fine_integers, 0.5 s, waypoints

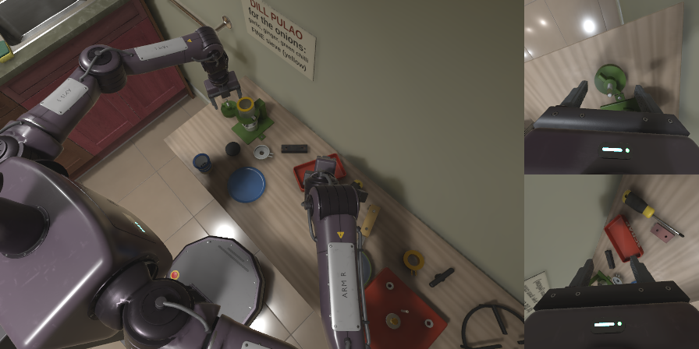R 533 -242 200, 52 25 -82, -74 -34 -57, 68. L 624 232 57, 0 1 -100, 85 -53 0, 86. Base. Camera 237 -373 952, 24 32 -92, 62 -78 -11
53302,-24201,19971,-21818,13912,-4313,6754,62379,23225,5697,-27475,-15147,-64,8649,0,0,0

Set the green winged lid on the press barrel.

53303,-24215,19970,-21823,13913,-4321,6754,62209,23366,1640,-27465,-15142,-42,8649,2,4,-3
